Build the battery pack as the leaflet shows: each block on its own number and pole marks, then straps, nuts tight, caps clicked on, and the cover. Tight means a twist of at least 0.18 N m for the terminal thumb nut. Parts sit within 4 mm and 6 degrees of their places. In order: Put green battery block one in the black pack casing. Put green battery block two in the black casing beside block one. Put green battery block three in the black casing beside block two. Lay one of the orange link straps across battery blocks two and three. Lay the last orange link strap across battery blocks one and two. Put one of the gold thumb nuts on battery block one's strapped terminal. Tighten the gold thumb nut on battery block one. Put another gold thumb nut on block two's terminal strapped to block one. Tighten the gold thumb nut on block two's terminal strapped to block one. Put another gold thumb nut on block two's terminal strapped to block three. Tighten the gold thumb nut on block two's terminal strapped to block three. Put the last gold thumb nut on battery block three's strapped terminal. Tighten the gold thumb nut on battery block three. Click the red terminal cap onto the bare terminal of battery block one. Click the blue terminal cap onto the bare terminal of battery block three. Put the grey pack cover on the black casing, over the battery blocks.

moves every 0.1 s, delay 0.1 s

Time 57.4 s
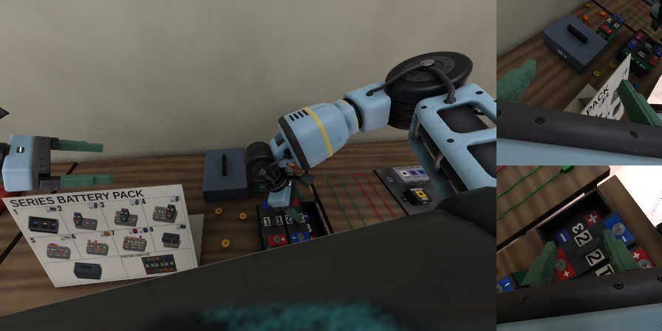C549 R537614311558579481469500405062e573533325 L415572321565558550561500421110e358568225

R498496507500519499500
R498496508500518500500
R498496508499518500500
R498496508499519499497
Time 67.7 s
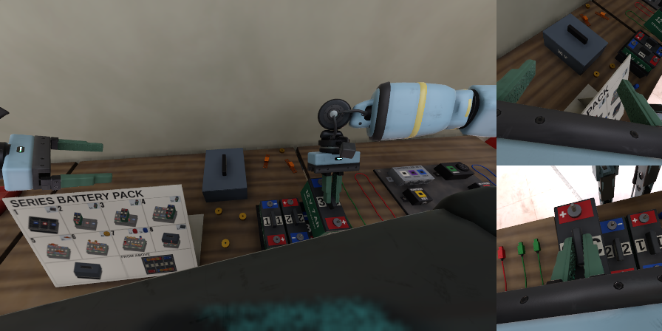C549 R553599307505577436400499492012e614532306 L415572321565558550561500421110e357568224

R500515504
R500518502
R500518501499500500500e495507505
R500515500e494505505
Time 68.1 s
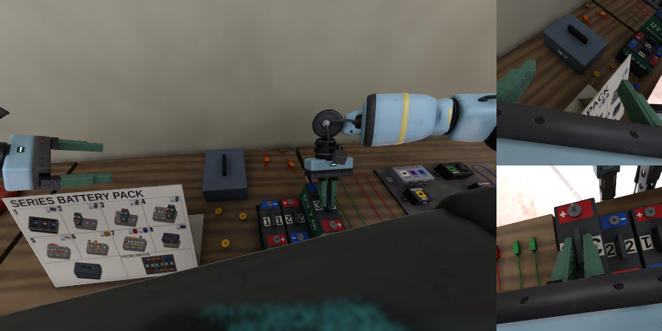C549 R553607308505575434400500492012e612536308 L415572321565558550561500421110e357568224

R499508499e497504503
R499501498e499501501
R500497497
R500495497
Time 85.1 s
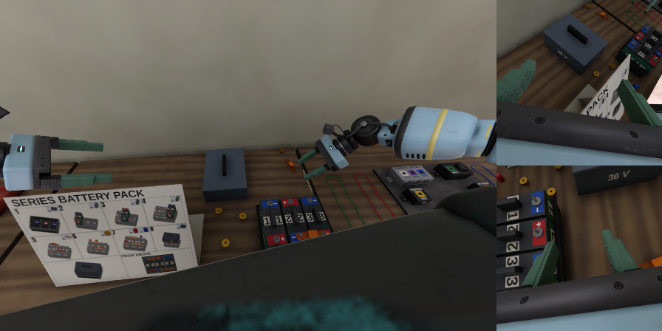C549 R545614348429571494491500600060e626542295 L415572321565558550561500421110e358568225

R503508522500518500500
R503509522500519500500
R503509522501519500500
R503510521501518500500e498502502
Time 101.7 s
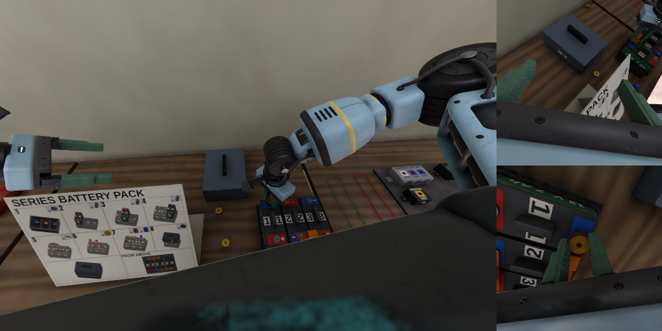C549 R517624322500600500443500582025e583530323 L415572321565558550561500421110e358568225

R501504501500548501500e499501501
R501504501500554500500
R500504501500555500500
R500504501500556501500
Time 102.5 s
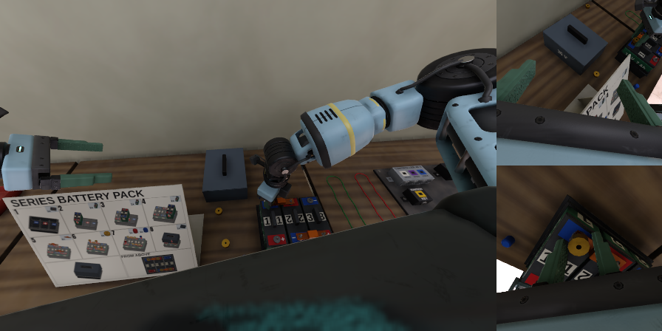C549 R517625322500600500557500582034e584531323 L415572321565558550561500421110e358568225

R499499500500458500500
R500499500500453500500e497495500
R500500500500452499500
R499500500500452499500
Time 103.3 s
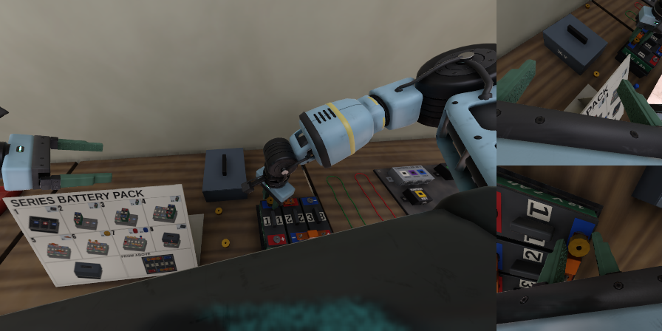C549 R516625322500600500434500575034e582530323 L415572321565557550561500421110e357568225

R501501499500533500500e500501501
R500501500500551500500
R500500500500554501500
R500500500500555501500e502502499
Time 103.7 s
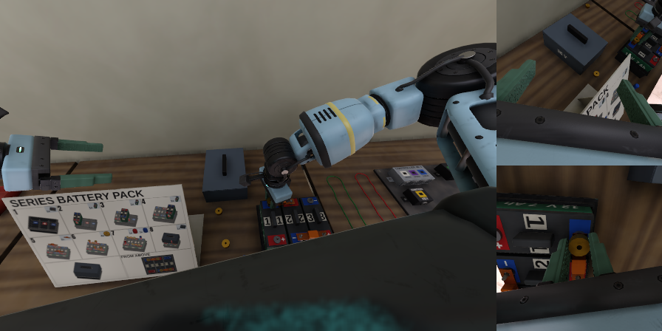C549 R517625321501600500473500596026e583530323 L415572320565558550561500421110e358568224

R500500500500554501500
R500500500500554501500
R500500500500547501510e501502500
R500500500500509500508
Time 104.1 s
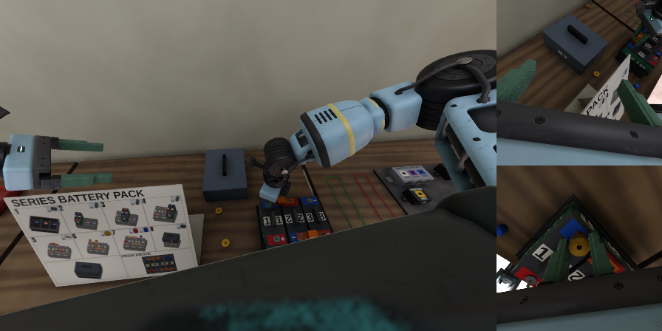C549 R517625322500600500551500586026e584532323 L415572321565558550561500421110e358568225

R500500500500468500500
R500500500500450500500
R500500500500446499500e497496500
R500500500500446499500
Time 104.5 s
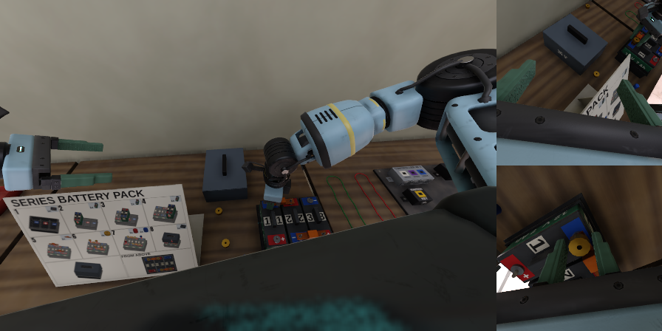C549 R517625322500600500510500600034e584531323 L415572321565558550561500421110e358568225

R499500500500446500500e497496500
R500501499500446500500
R500500500500454500483
R500500501500492500500
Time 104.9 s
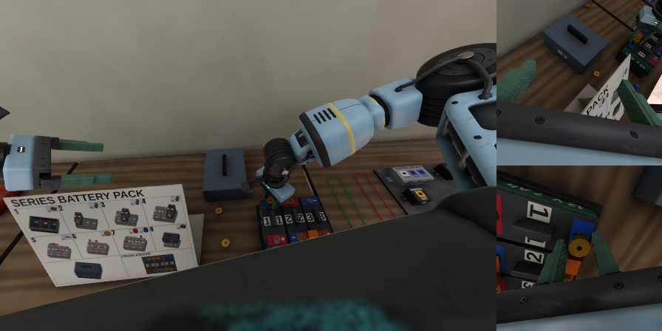C549 R517625322500600500435500576034e583530323 L415572321565558550561500421110e358568225

R500500500500531500500e499500500
R500500500500550500500
R500500500500554500500
R500500500500554501500e501502500
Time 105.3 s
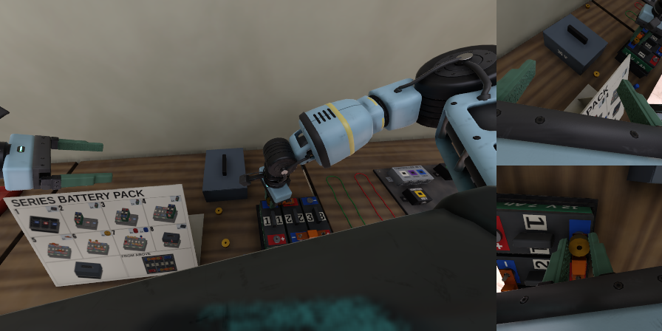C549 R517626322500600500464500593025e583530323 L415572321565558550561500421110e358568225

R500500500500554501500
R500500500500554501500
R500500500500547501510e501502500
R500500500500509500509
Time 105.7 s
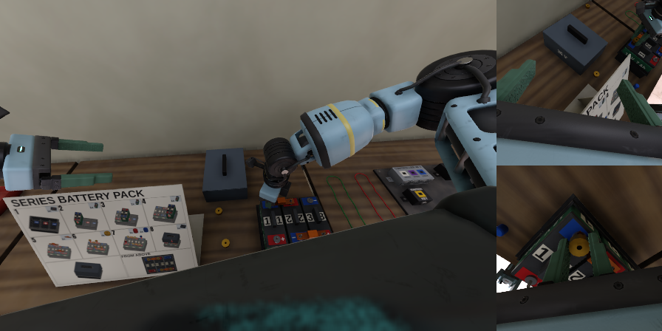C549 R517625322500600500551500586025e584532323 L415572321565558550561500421110e358568225

R500500500500468499500
R500500500500449499500e498496500
R500500500500446500500
R500500500500446500500
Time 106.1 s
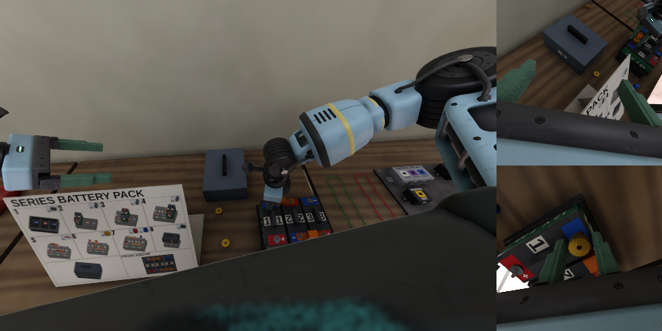C549 R517625322501600500519500598034e583531323 L415572321565558550561500421110e358568225

R500500499500446500500e498497500
R500500500500446500500
R500500500500454499482
R500500500500491499500
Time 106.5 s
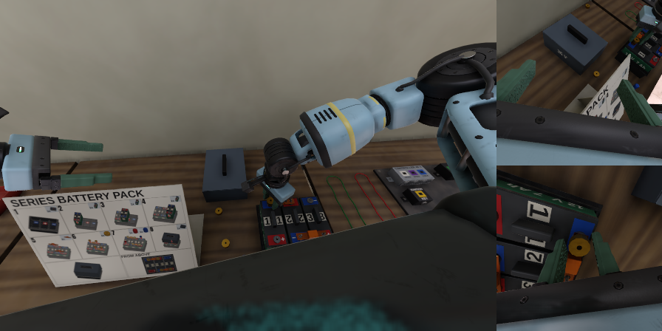C549 R517625322500600500435500576034e583530323 L415572321565558550561500421110e358568225

R500500500500532500500e499499500
R500500500500551501500
R500500500500554501500
R500500500500554501500e502502500
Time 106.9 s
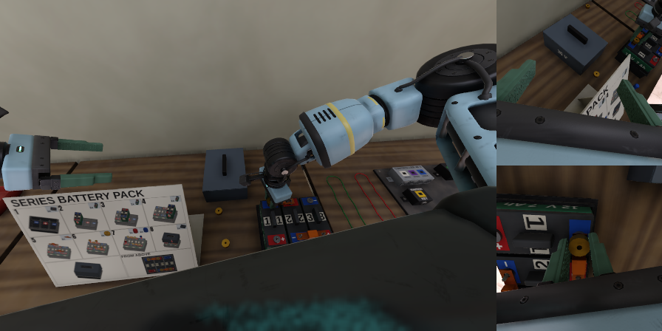C549 R517625322500600500464500593026e583530323 L415572321565558550561500421110e358568225

R500500500500553501500
R500500500500554500500
R500500500500547500510e501502500
R500500500500509500508
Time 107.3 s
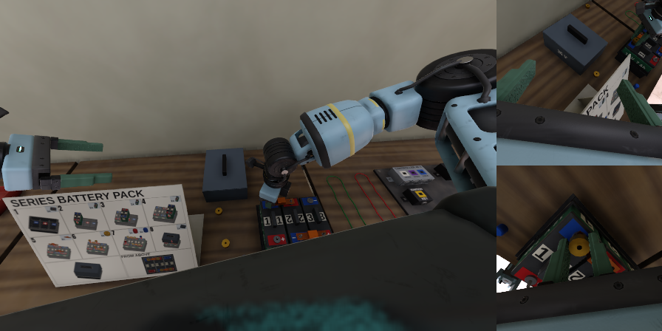C549 R517625322500600500551500586026e583531323 L415572321565558550561500421110e358568225

R500500500500468500500
R500500500500450500500e498496500
R500500500500447500500
R500500500500446499500
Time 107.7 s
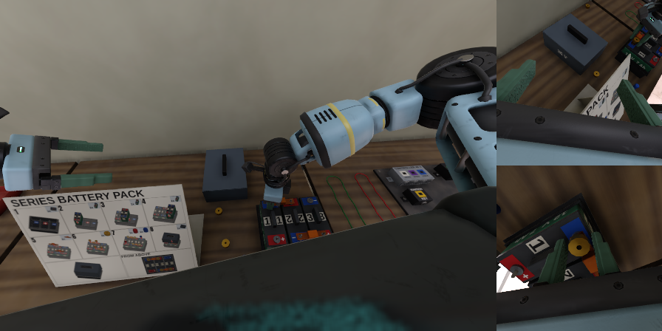C549 R517625322500600500510500599034e583531323 L415572321565558550561500421110e358568225

R500500500500445499500e498497500
R499500500500446500500
R500500500500454500483
R501500500500491500500e499498500
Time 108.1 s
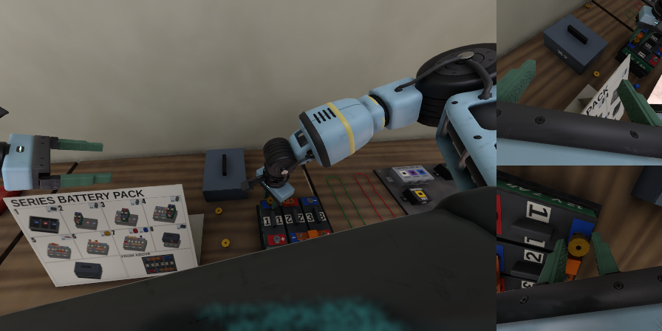C549 R516625322500600500442500582034e582530323 L415572321565557550561500421110e358568225

R500500500500532500500
R500500500500551500500
R500500500500550501500e502502500
R500500500500531501500
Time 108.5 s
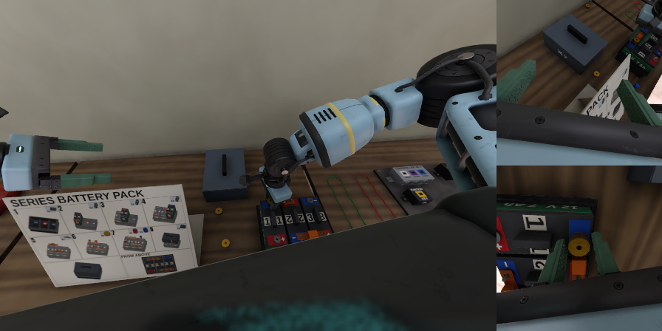C549 R517625322500600500474500597031e583530323 L415572321565558550561500421110e358568225

R500500500500511500500
hold
hold
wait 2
R500500500500522500500
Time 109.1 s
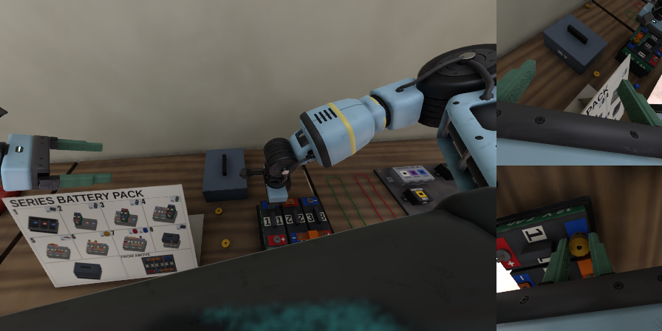C549 R517625321500600500492500600026e583530323 L415572320565558550561500421110e358568225

R500500500500545501500
R500500500500553501500e501502499
R500500500500546500510
R500500500500509500508
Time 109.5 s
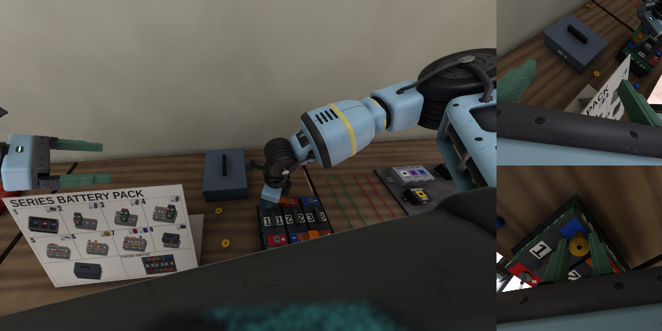C549 R517625322500600500544500590026e584531323 L415572321565558550561500421110e357568225

R500500500500469500500
R500499500500449500500e498496500
R500499500500446499500
R499500500500446499500
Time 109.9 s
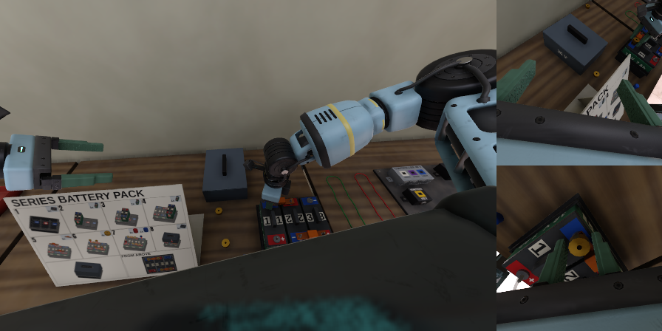C549 R517626322500600500520500598034e583531323 L415572321565558550561500421110e358568225

R499500500500446500500e498497500
R500500500500446500500
R501500500500453499483
R501500500500491500500e499499500
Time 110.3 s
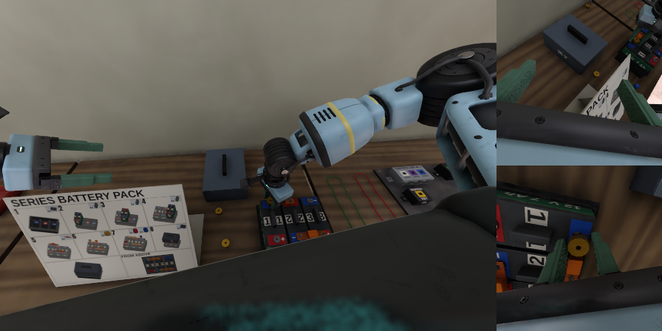C549 R516625322500600500442500582034e583530323 L415572321565558550561500421110e358568225

R500500500500532500500
R499500500500551501500
R500500500500554501500e502502500
R500500500500554501500
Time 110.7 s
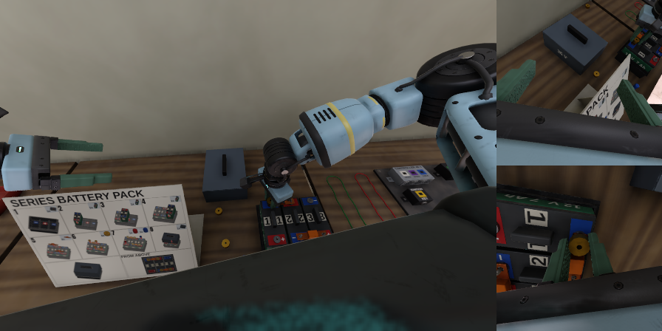C549 R517625321501600500455500589025e583530323 L415572321565558550561500421110e357568225

R500500500500554500500
R500500500500554501500e501502499
R500500500501546501510
R499500500500509500509
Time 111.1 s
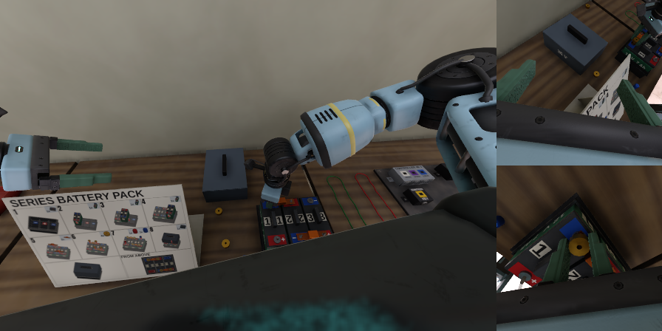C549 R517625321500600500543500590025e584531323 L415572321565558550561500421110e357568225

R500500500500469499500
R500500500500450500500e498496500
R500500500500446500500
R500500500500446499500
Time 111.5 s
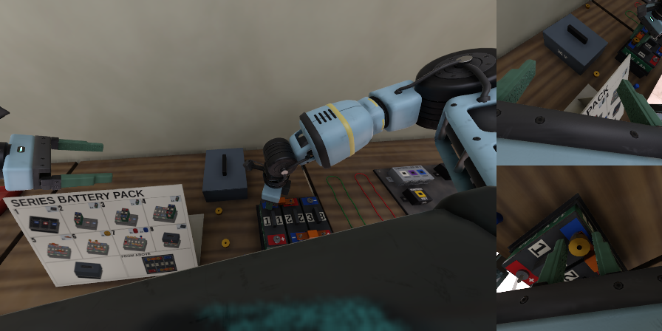C549 R517626322500600500520500598034e583531323 L415572321565558550561500421110e358568225

R500500500500446499500
R500500500500446500500e498496500
R500500500500454500482
R500500500500491500500
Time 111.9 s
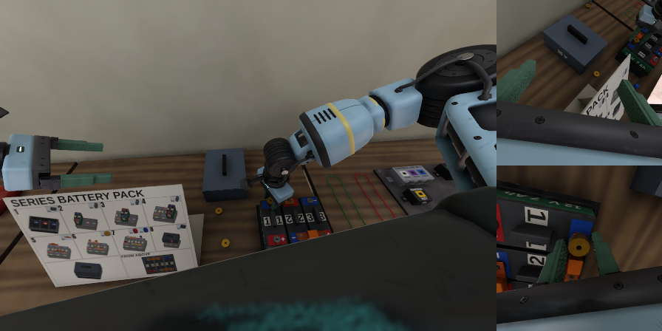C549 R517625322500600500442500582034e583529323 L415572321565558550561500421110e358568225

R500499500500531500500
R500499500500551500500e500501500
R500499500500554501500
R500499500500554501500
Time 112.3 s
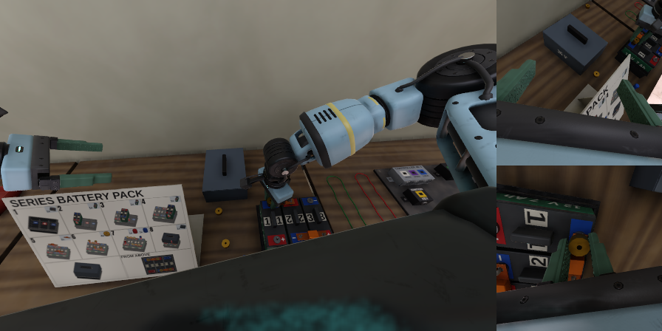C549 R517625321500600500464500593026e583530323 L415572321565558550561500421110e357568224

R500499500500554501500e501502500
R500499500500554501500
R500499500500546501510
R500499500500509500508e499499500
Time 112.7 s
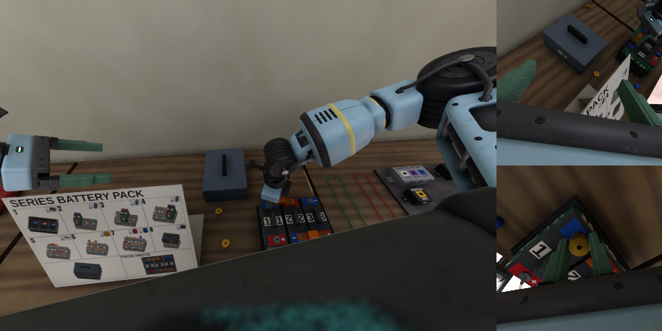C549 R517625321500600500534500594026e583531323 L415572320565558550561500421110e357568224

R500500500500469499500
R500501500500450499500
R500501500500446500500e498497499
R500500500500446500500
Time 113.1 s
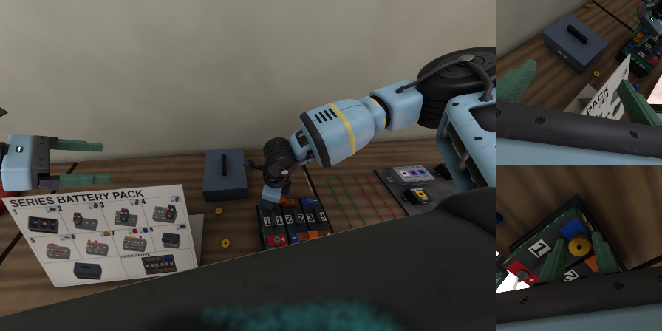C549 R517625321501600500520500598034e583531323 L415572320565558550561500421110e358568225

R500499500500446500500
R500501499500446499500e498498501
R500500500500453499483
R500500500500491500500
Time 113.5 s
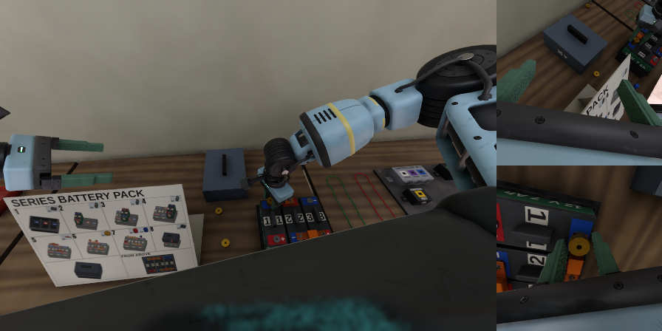C549 R517625322500600500442500582034e583530323 L415572321565558550561500421110e357568225

R500499500500532501500e501500499
R500499500500551501500
R500499500500554500500
R500499500500554501500e501502500
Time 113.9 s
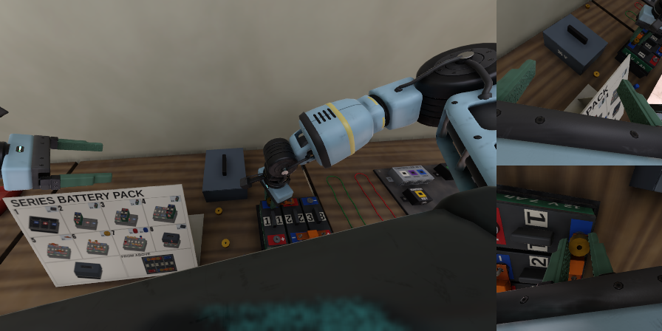C549 R517626322500600500465500593025e583530323 L415572321565557550561500421110e357568225

R500499500500554501500
R500499500500553501500
R500499500500546501510e501501500
R500499500500509500509
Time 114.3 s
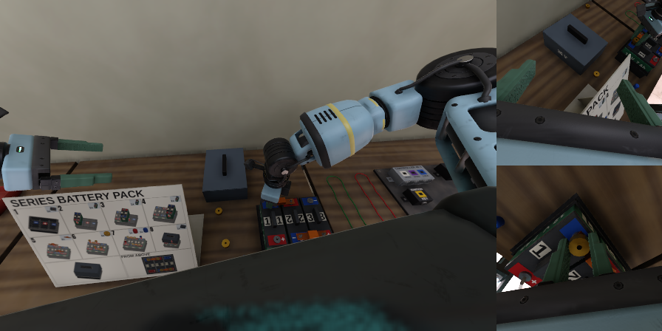C549 R517625322500600500534500594025e584531323 L415572321565558550561500421110e358568225

R500499500500469500500
R500500500500450500500
R500501500500446499500e497496500
R500500500500446499500
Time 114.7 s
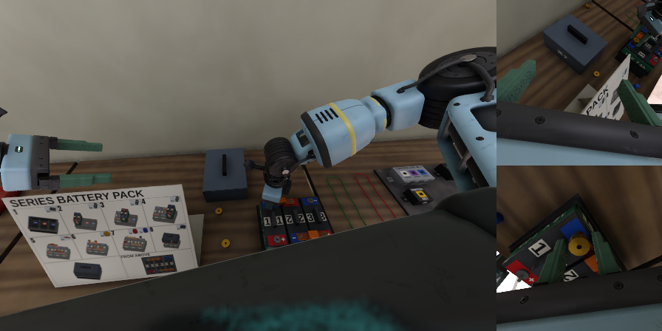C549 R517625321500600500520500598034e584531323 L415571320565558550561500421110e358568225

R499500500500446500500
R500501499500447500500e498497500
R500500500500454500482
R500499500500491500500
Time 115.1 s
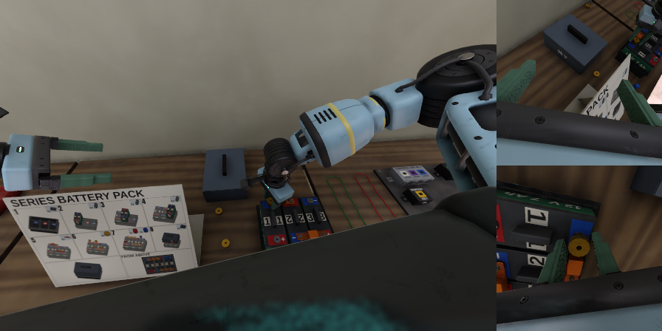C549 R517625322500600500451500587034e583529323 L415572321565558550561500421110e358568225

R500500500500531500500
R500500500500550500500e500501500
R500500500500550501500
R500500500500532500500
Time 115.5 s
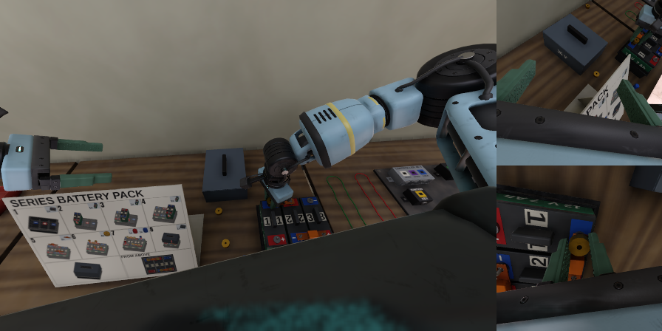C549 R517625321500600500464500593026e583530323 L415572321565558550561500421110e357568225

hold
hold
R500500500500500500500
R500500500500504500500
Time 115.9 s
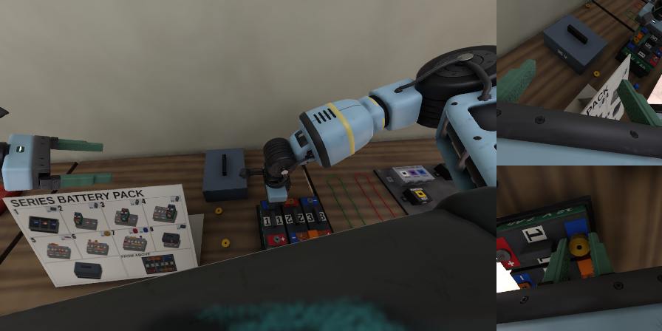C549 R517625322500600500492500600026e583530323 L415572321565558550561500421110e358568225

R500500500500522500500
R500500500500542501500e501500500
R500500500500552501500
R500500500500546500510
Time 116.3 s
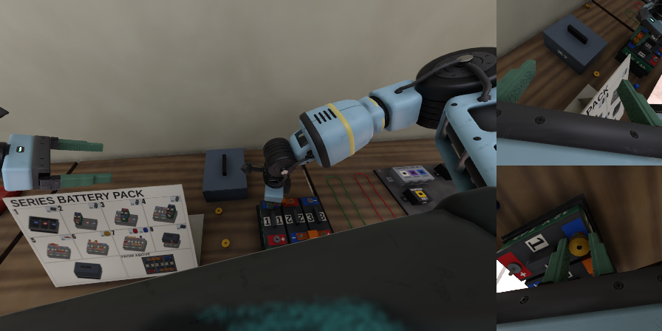C549 R517625322500600500525500597026e583531323 L415572321565558550561500421110e358568225

R500500500500509500508
R500500500500469500500e499497499
R500500500500450500500
R500499500500446500500
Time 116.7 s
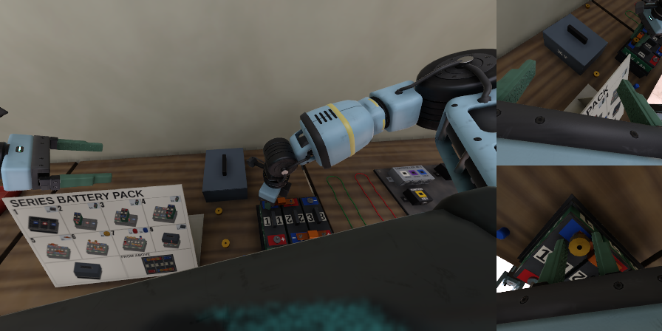C549 R517625321500600500547500588034e583531323 L415572321565558550561500421110e358568224

R500501499500446499500e498497501
R500499500500446499500
R500500500500446499500e498496500
R500499500500454500483
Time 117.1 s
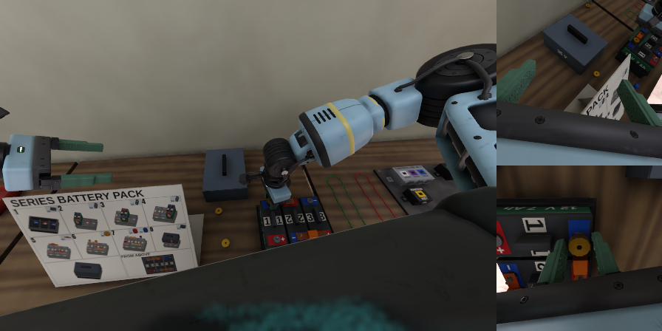C549 R517625322500600500470500595034e582530323 L415572321565558550561500421110e357568225

R500500500500491500500
R500501500500531500500e500501501
R500501501500551501500
R500501500500555501500
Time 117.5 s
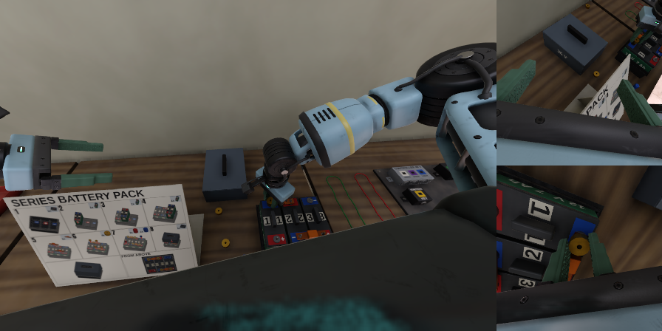C549 R517625322500600500446500584026e582529323 L415572321565558550561500421110e357568225

R500501500500555501500e501502500
R500501500500555501500
R500501500500554501500
R500501500500546500510e501502500
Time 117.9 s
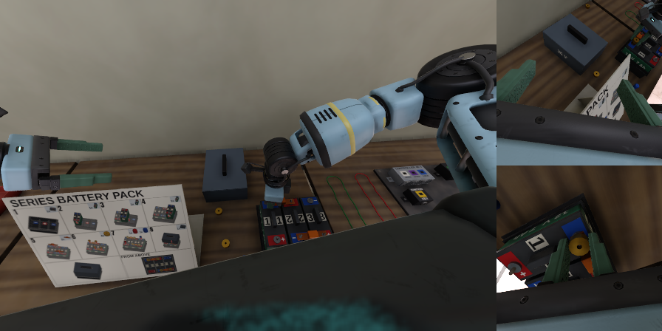C549 R517625321500600500525500597026e583530323 L415572321565558550561500421110e358568225

R500501500500509500508
R500500500500469500500
R500500499500450500500e499497500
R500499500500446500500
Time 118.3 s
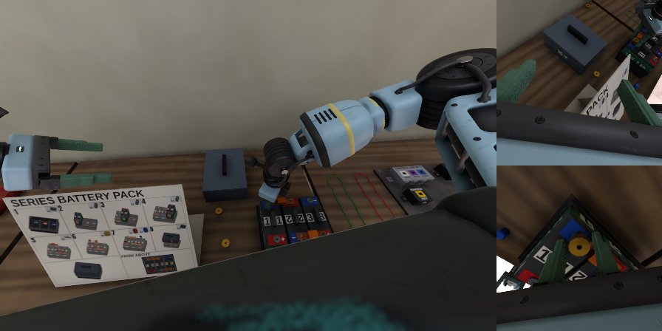C549 R517625322500600500539500592034e583531323 L415572321565558550561500421110e358568225

R500500500500446499500
R500500500501446499500e497496500
R499500500500446500500
R500499501500454500483
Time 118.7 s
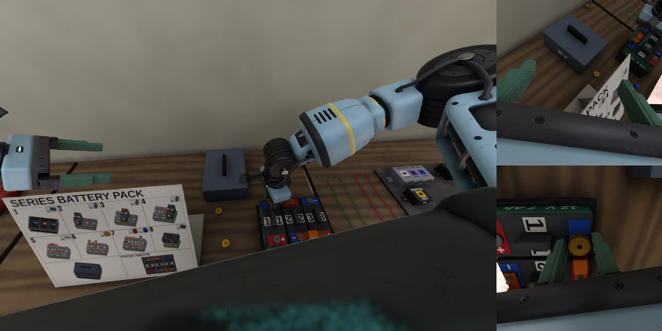C549 R517625321500600500460500592034e582530323 L415572321565558550561500421110e357568225

R501500500500491500500e499499500
R500500500500531500500
R500500501500551500500
R500500501500554501500e501502499
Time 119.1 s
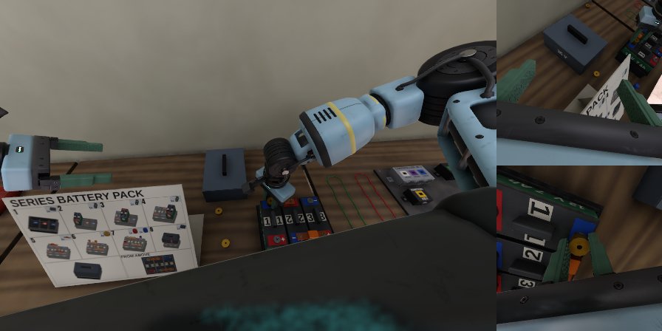C549 R517625321500600500446500584026e582529323 L415572320565558550561500421110e358568225

R500500500500554501500
R500500500500554501500
R500500500500554501500e501502500
R500500500500546500510
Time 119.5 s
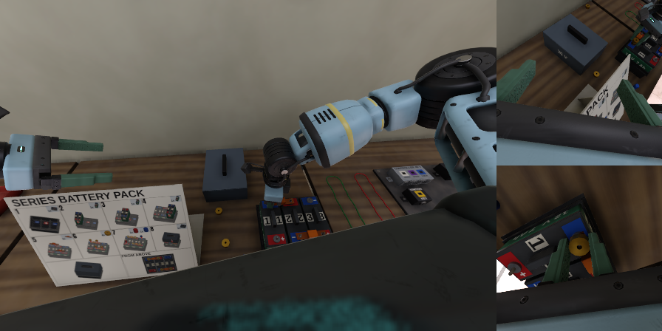C549 R517626322500600500524500597026e583531323 L415572321565558550561500421110e358568225

R500500500500509500509
R500500500500469500500
R500500500500450499500e498496501
R500500500500446499500
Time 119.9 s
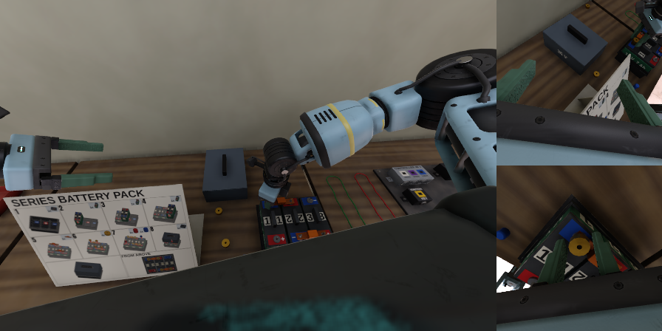C549 R517626322500600500539500592035e583531323 L415572321565558550561500421110e358568225

R500500499500445500500
R500499500500446500500e499495499
R500500500500446499500
R500500500500454499482
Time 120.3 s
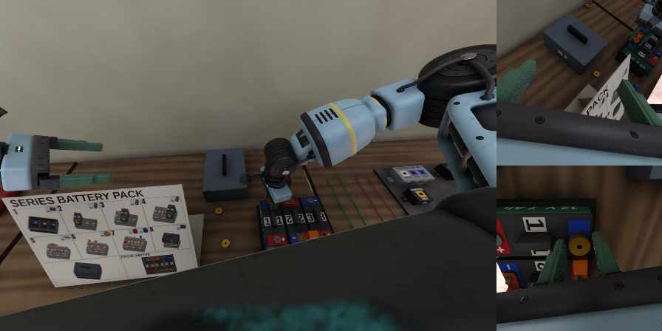C549 R517625321500600500469500595035e583529323 L415571320565558550561500421110e358568224

R500501500500491500500
R500500500500532501500e500500500
R500500501500551501500
R500500500500554501500
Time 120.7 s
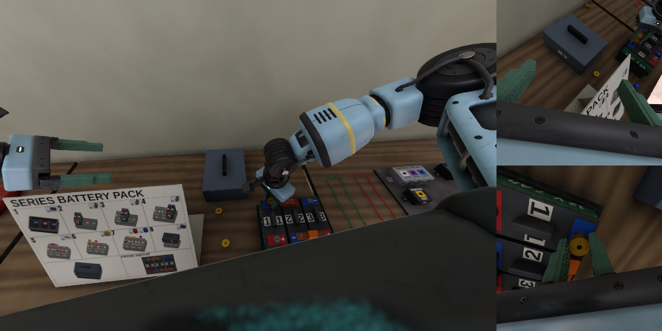C549 R517625321500600500446500584026e582529323 L415572321565558550561500421110e357568225

R500500500500554501500e502502500
R500500500500554501500
R500500500500554500500
R500500500500546500510
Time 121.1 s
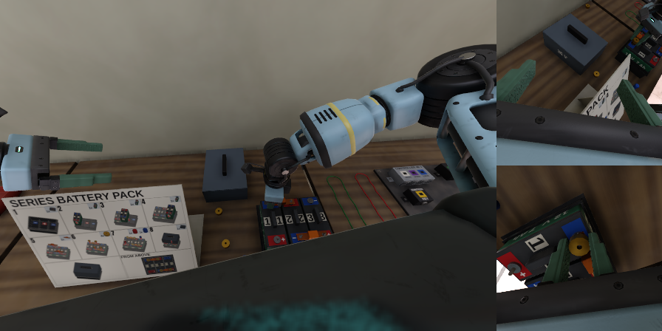C549 R517625321500600500524500597026e583530323 L415572320565558550561500421110e358568224

R500500500500509500508e500498499
R500500500500469500500
R500499500500450500500
R500501499500446499500e498497501
